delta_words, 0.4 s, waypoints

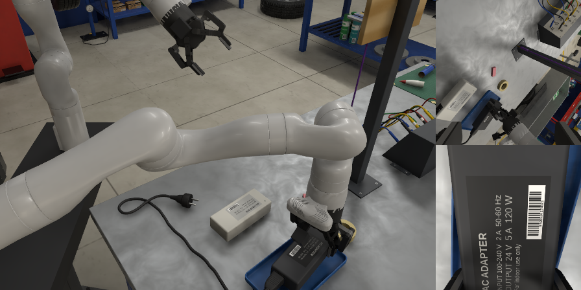R 214 679 531, 4 100 5, -74 0 67, 64. L -12 406 867, 68 66 -32, 72 -68 12, 85. Camera 730, 0 61 79, 100 0 0

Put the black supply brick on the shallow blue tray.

R down 16 away 2 tipaway 0 close 13 L right 1 up 1
